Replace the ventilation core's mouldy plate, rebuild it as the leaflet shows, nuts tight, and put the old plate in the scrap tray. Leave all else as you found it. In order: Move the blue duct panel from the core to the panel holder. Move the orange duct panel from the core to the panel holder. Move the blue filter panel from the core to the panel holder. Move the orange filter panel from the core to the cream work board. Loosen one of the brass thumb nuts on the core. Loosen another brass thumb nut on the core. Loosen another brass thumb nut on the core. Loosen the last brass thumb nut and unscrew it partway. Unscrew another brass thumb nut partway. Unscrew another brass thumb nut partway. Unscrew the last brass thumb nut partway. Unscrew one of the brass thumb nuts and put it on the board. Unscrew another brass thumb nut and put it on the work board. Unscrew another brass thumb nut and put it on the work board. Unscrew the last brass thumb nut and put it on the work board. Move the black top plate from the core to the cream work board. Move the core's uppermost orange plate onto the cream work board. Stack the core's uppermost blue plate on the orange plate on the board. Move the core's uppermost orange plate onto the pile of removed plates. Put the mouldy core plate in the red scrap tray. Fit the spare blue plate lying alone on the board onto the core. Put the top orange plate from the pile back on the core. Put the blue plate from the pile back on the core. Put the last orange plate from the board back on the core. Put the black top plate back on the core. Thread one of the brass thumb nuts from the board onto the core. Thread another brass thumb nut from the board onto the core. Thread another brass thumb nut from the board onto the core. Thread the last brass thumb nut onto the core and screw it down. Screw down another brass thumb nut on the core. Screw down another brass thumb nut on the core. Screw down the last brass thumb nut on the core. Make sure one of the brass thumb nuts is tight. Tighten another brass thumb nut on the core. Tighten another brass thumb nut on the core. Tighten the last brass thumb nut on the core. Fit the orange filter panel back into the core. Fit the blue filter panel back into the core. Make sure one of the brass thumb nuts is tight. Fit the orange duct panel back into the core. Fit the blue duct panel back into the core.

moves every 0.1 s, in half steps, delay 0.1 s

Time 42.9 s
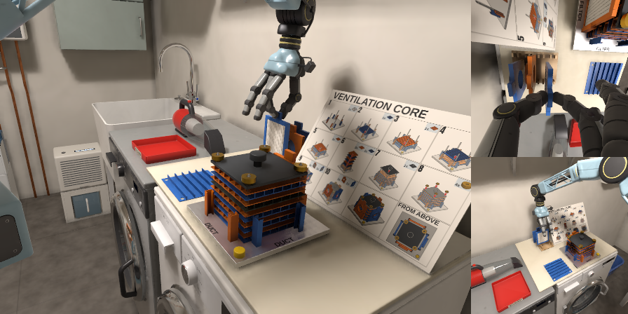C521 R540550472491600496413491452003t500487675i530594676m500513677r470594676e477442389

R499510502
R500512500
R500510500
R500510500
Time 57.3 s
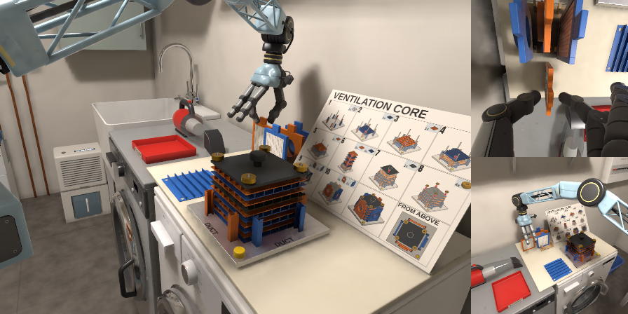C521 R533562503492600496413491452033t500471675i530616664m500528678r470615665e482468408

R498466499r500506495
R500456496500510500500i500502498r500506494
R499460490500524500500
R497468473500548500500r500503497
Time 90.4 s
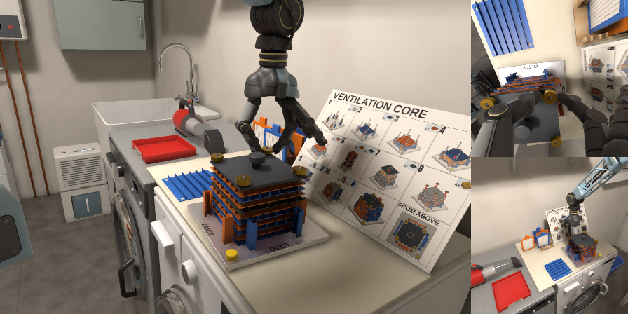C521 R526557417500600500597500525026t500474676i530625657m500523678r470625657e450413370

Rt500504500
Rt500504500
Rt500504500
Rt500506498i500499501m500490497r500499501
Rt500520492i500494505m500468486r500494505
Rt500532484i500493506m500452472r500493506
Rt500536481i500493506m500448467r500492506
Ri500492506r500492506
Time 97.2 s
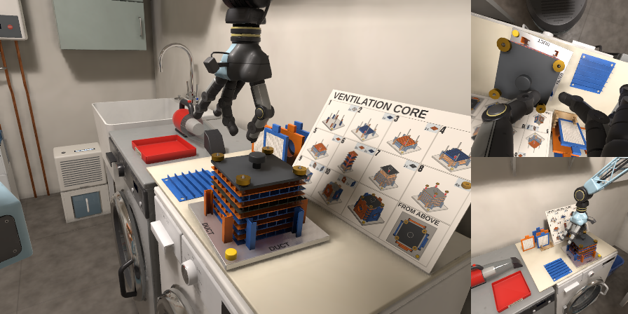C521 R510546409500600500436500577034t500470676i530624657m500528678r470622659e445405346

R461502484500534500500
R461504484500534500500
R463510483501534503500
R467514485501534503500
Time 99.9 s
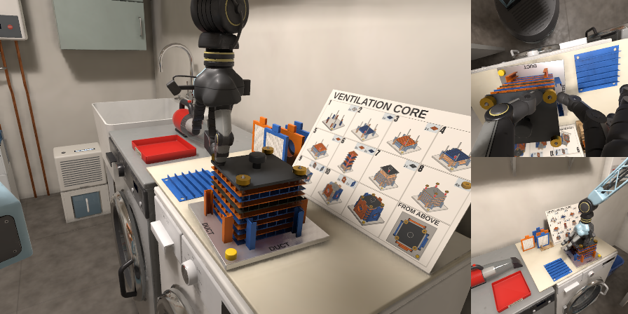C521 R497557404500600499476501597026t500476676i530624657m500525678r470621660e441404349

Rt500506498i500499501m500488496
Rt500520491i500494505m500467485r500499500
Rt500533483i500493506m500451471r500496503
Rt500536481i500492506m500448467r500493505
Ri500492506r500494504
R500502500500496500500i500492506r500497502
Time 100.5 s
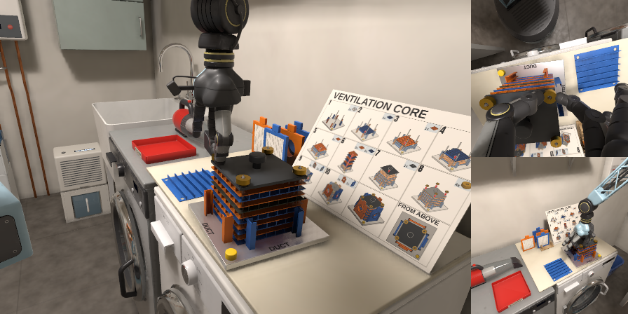C521 R497557404500600500477500597019t500478674i530618662m500521677r470613667e442404349

R500504500500488500500i500492505r500499500
R499504502500478500500i500492505
R500502500502468501500i500492505
R500502500502458501500i500492505r500504497
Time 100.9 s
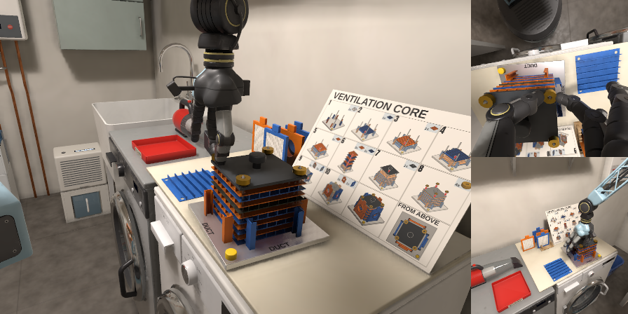C521 R497557404500600499470501595019t500478674i530608669m500521677r470604673e442404348

R500504500500454500500i500492505
R499504502500452500500
R499502502500452500500
R500504500500454500500
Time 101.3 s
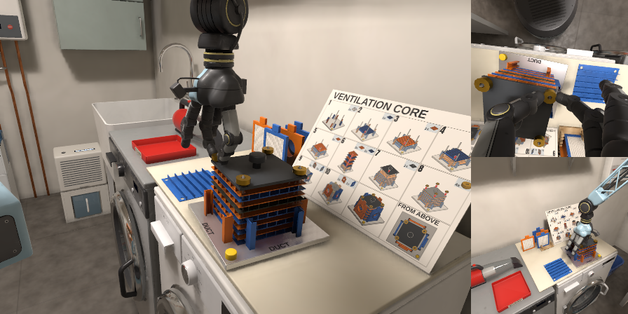C521 R497557404500600499443500582019t500478674i530599675m500521677r470602674e443404347

R500504500502454501500
R499502502502454501500
R499504502500456500500
R499504502500454500500
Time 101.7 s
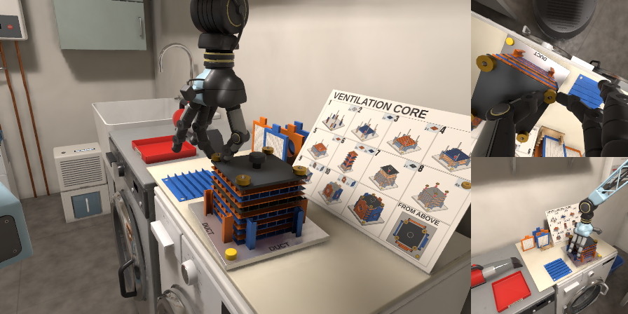C521 R498557404500600500419500559019t500479674i530598675m500521677r470602674e444404345

R499502502499440502500
R499502502499426502500
R499502502500418500500
R499502502502416501500
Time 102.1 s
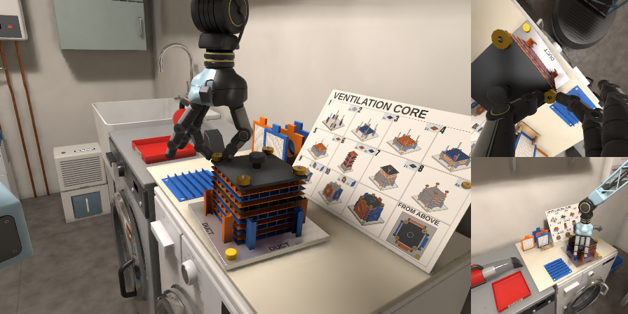C521 R498557404500600499402500521019t500478674i530598675m500521677r470602674e447405343

R499502502502418501500
R499502502500418500500
R499502502500418500500
R499502502500420500500
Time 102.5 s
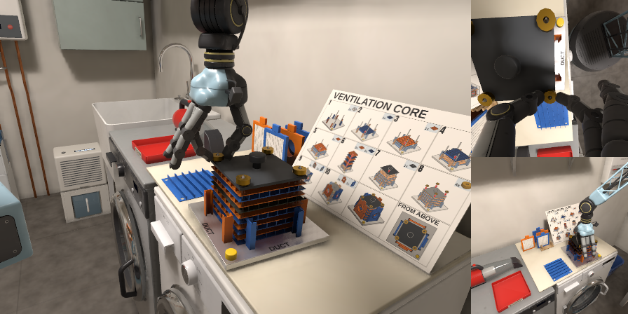C521 R498557405500600500408500462019t500479674i530598675m500521677r470602674e450406339

R499502502500436500500
R499502502500454500500
R499502502499464502500e522510478
R497502501499466502500e538518462
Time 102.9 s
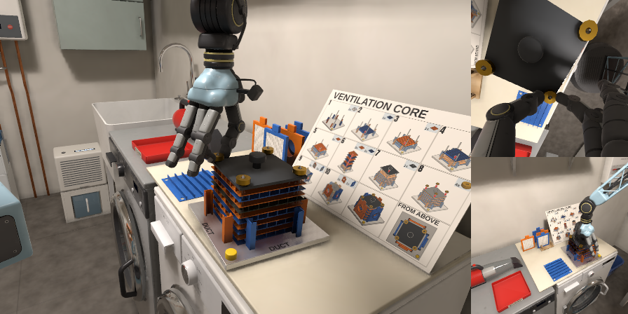C521 R498557405500600500435500424019t500479674i530598675m500521677r470602674e453407335

R499502502500470500500e546522453
R499502502502482501500
hold
R499502502500498500500
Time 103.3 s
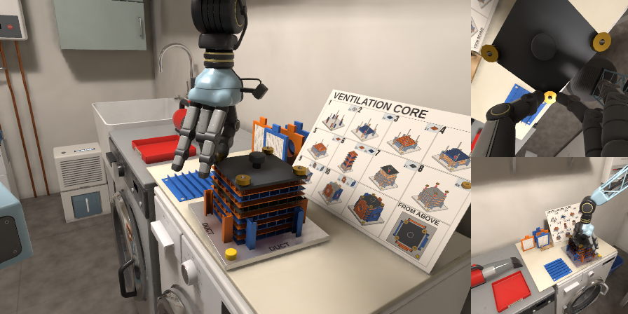C521 R497557405500600500451500413019t500479674i530598675m500521677r470602674e461410328

hold
R500500500500500500500
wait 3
Rt500526488m500459478r500505497
Rt500509497m500484495r500502499
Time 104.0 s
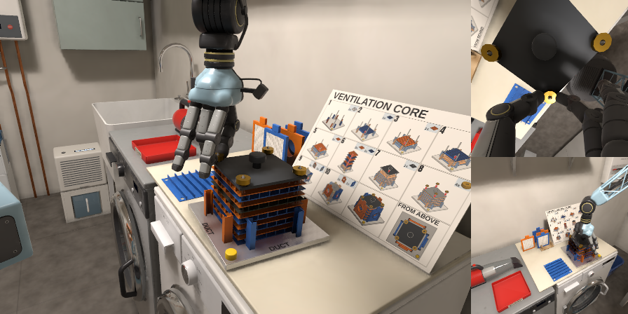C521 R497557405500600500451500413019t500479674i530598675m500521677r470602674e461410328

Rt500499500m500499500r500501500
Rm500500499r500499500
Rm500500499
Rt500500499m500500499
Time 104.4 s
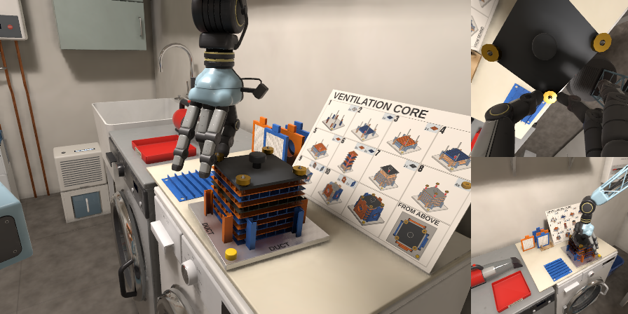C521 R497557405500600500451500413023t500477675i530598675m500523677r470601674e461410328

Rt500497500i500505497m500502500r500505497
Rt500496500m500502500r500505498
R500496500t500496500i500504498m500502500
R500480500e498500483
R499462502t500498501i500509495r500506496e494498471
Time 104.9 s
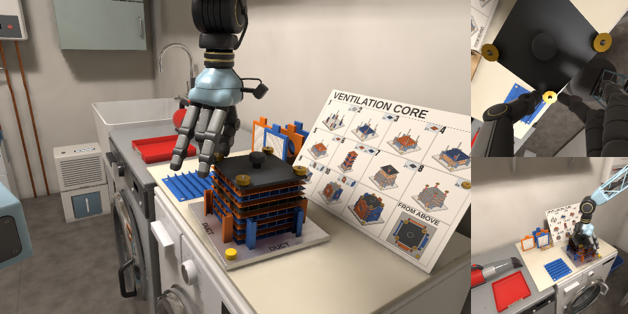C521 R497557405500600500451500413029t500474674i530602673m500526677r470607671e460410327

R498454499i500514491m500501501e491496467
R499456502t500498501i500516488r500513490e491496472
R502474501i500512490m500501501r500508494e497498482
Ri500509493
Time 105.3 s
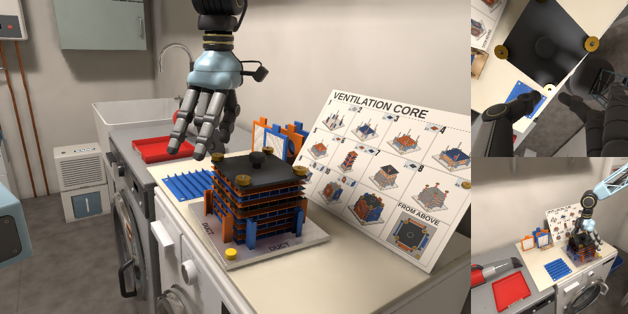C521 R497548405500600500451500413032t500471675i530616665m500527678r470613667e458409321

R500500500i500509492r500505496
Ri500505496r500505496
Rt500499501i500502498m500501500r500504496
Rt500490504i500496503m500509503r500499500
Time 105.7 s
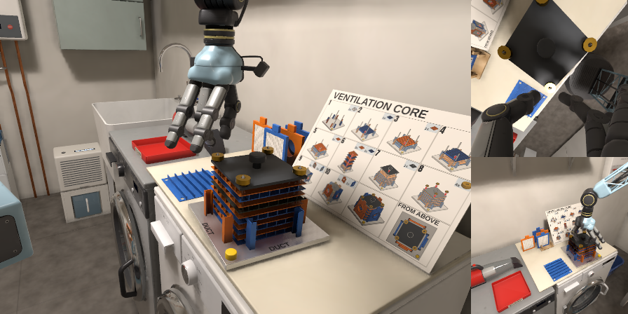C521 R497547405500600500451500413033t500471675i530624658m500527678r470618663e458409320

Rt500470507i500485511m500526505r500490507
Rt500451503i500475516m500546503r500484510
Rt500447497i500472516m500548498r500479510
Rr500486506
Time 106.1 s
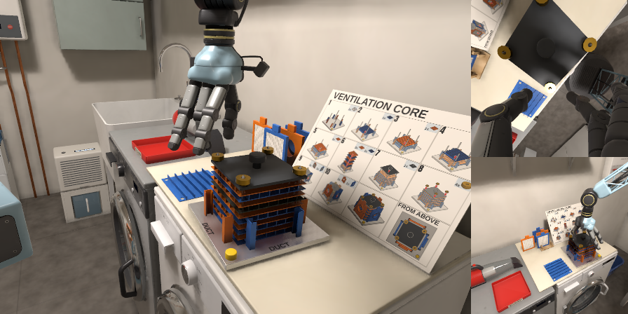C521 R497547405500600500451500413083t500446682i530610668m500553684r470605672e458409320

Rt500479494m500520495
Rm500510497r500498500
hold
R500500500500504500500t500499499i500497501m500499500r500498500
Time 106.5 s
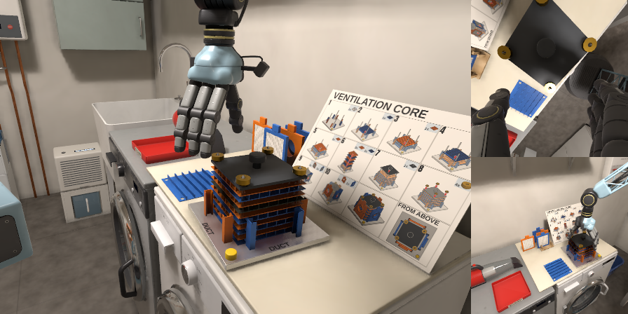C521 R497547405500600500451500413152t500410677i530591677m500588679r470591678e458409320

R500500500500528500500t500503500i500493501m500494500r500495500e506504494
R500500500500558500500t500507500i500490501m500491500r500492500
R500500500500580500500t500510500i500490500m500490500r500490500e467482534
R499500502500592500500t500510499i500490499m500490499r500490499
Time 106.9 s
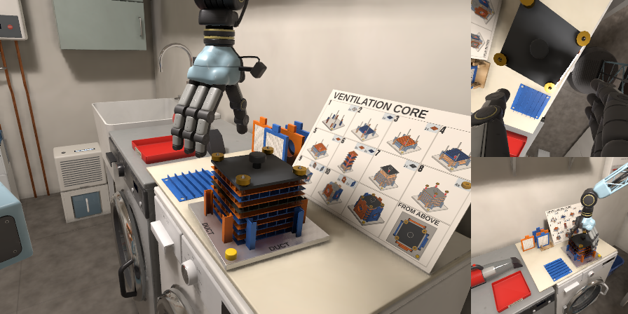C521 R498547405500600500434500425148t500412676i530584679m500583679r470585678e458409321

R499500502500598500500t500509499i500490499m500490499r500490499
R501500498500598500500t500507500i500490500m500490500r500490500
R501498498500596500500t500506500i500490500m500490500r500490500
R500498500500594500500t500507500i500489500m500489500r500489500
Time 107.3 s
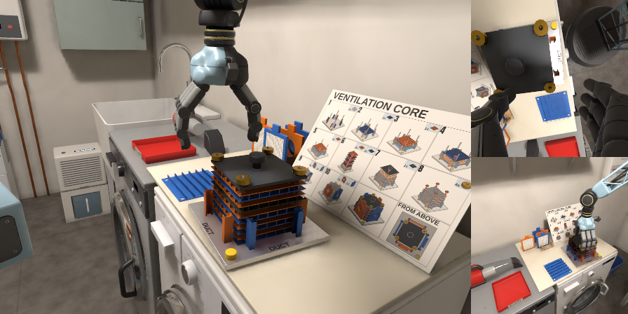C521 R498547405500600500401500487123t500424676i530571678m500570678r470572678e450405329

R500500500500592500500t500508500i500488500m500489500r500488500
R500500500500592500500t500508499i500488500m500489500r500488500
R498500499499592502500t500509499i500489500m500489500r500489500
R500500500499590502500t500509500i500489500m500488500r500489500
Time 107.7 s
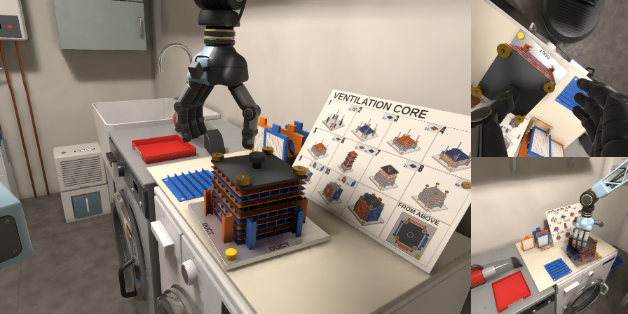C521 R498547405500600500416500554102t500432676i530557678m500557678r470558678e444403335

R503500499498588499500t500510500i500489500m500488500r500489500
R500498500498588499500t500510500i500488500m500488500r500488500
R498498499500588500500t500511500i500488500m500488500r500488500
R500500500500590500500t500510500i500488500m500488500r500488500
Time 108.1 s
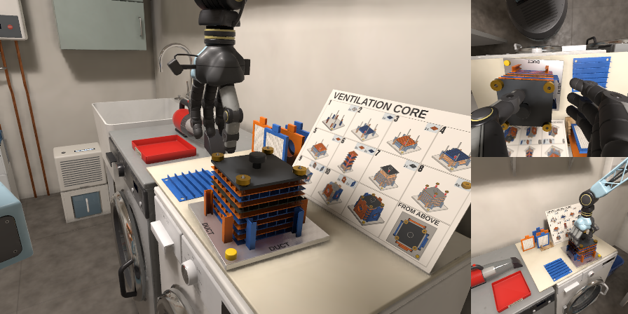C521 R498547405500600500468500595078t500442676i530544678m500543678r470545678e441402339

R500500500500590500500t500511500i500488500m500488500r500488500
R499500502500588500500t500511500i500495500m500495500r500490500
R500500500500588500500t500512500i500495500m500495500r500495500e494498506
R501500498500588500500t500512500i500497500r500497500
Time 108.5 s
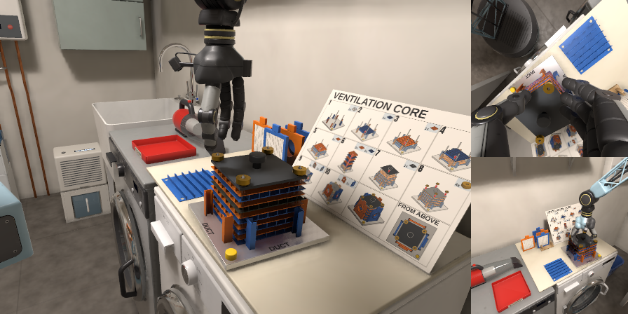C521 R497547405500600500534500594053t500454676i530531678m500530678r470531678e438401342

R501500498500586500500t500512500
R500500500500586500500t500505498i500497499m500497499r500496499
R500500500500586500500t500501500i500499500m500499500r500500501
R500500500500584500500t500502500r500500501
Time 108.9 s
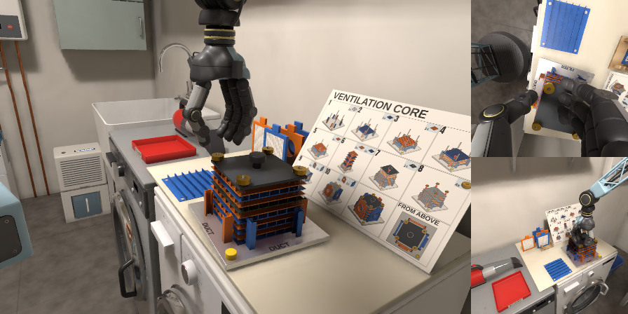C521 R498547405500600500584500554038t500466676i530528678m500527678r470527678e436401344

R500500500500584500500t500503500i500499500m500499500r500499500
R500500500500586500500t500515496i500493498m500493498r500492497
R500500500500586500500t500502500i500501500m500501500r500500499
R500498500498584499500t500500501i500502501r500503501
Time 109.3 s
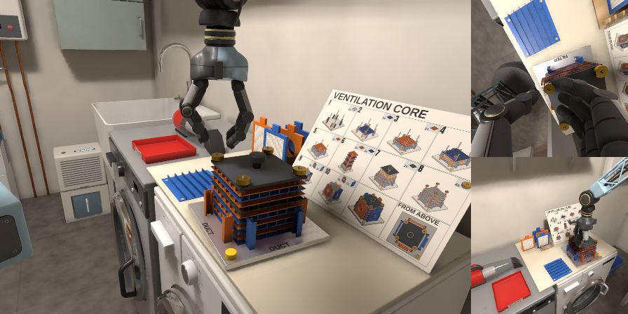C521 R498547405500600500600500493032t500470675i530526677m500525677r470525678e434401346

R500498500498584499500
R500500500500586500500r500502501
R500500500500586500500
R500500500500586500500
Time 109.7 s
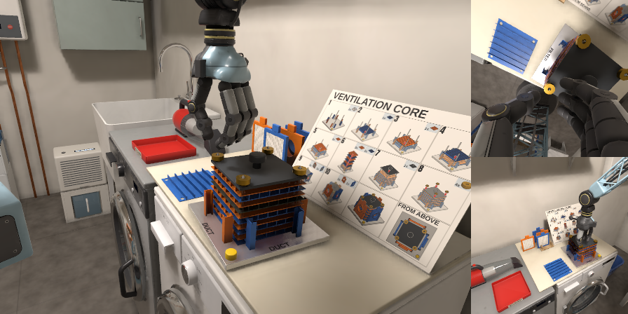C521 R498547405500600500576500435033t500470676i530527678m500527678r470527678e432401348

R500500500500586500500e496500502
R500500500500584500500
R500500500500584500500
R499500502500586500500
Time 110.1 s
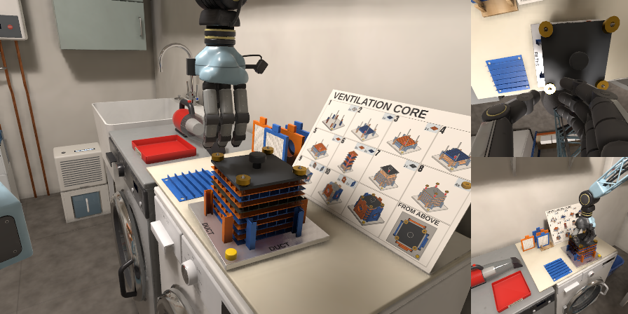C521 R498547405500600500522500402034t500470676i530528678m500527678r470527678e431401349

R500500500500586500500
R501500498500586500500
R500500500500584500500
R500500500498574499500
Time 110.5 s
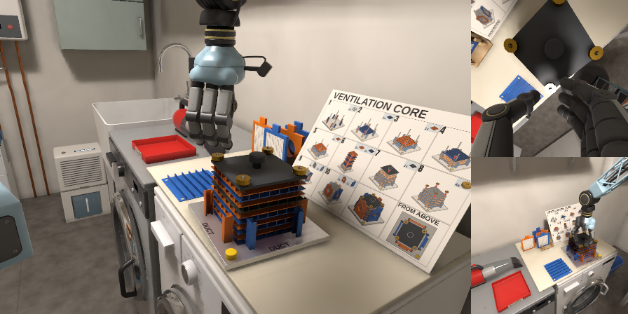C521 R498547405500600500459500409034t500470676i530528678m500527678r470527678e430401351

R500500500498546499500
R500500500500522500500e492500509
R498500499500512500500e488500516
R498500499500512500500e484502523
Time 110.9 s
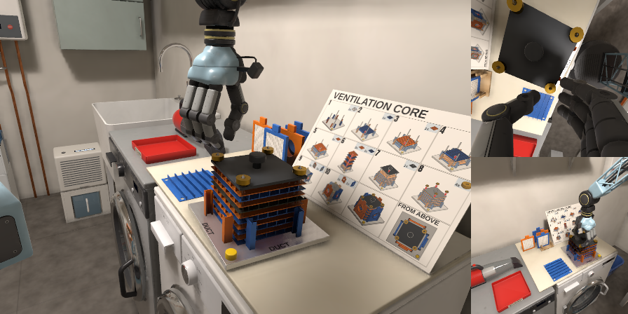C521 R498547405500600500428500431034t500470676i530528678m500527678r470527678e428401353

R500500500500512500500e482502527
R500500500500510500500e481504528
R500500500500510500500e481504528
R500500500500512500500e481504528
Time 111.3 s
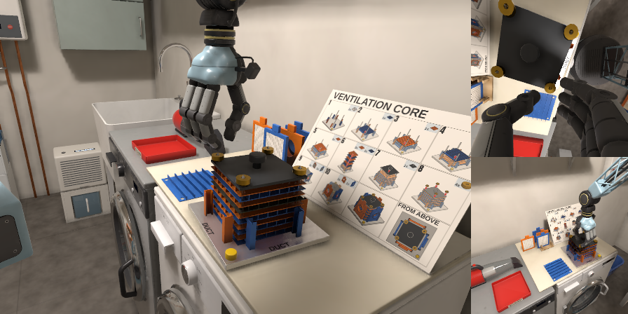C521 R498547405500600500422500437034t500470676i530528678m500527678r470527678e424401358

R500500500500512500500e482506527
R500500500500512500500e482506527
R500500500500512500500e481506528
R500500500500512500500e483506529
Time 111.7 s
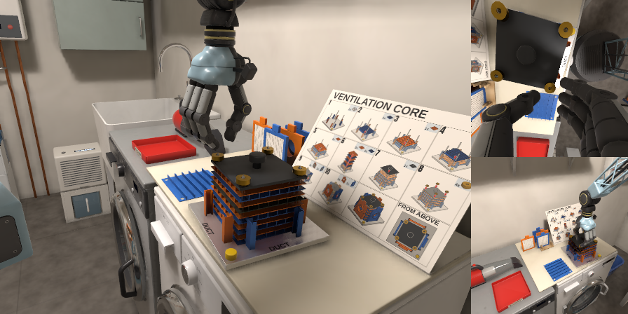C521 R498547405500600500417500444034t500470676i530528678m500527678r470527678e420402364

R500502500498512499500e483508529
R500508500498516499500e480512539
R500516500500520500500e479518552
R500524500500514500500e485520554
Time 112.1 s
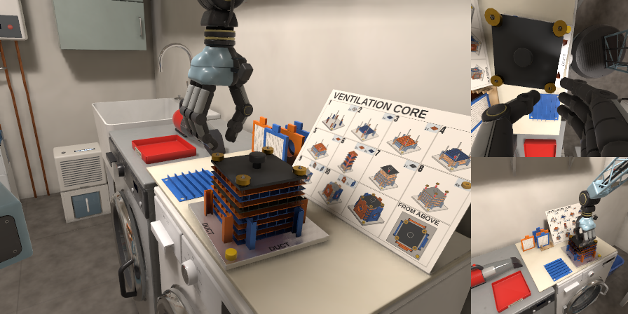C521 R498548405500600500412500453034t500470676i530528678m500527678r470527678e416404371

R500528500e493520549
R501520498e496514530
hold
hold
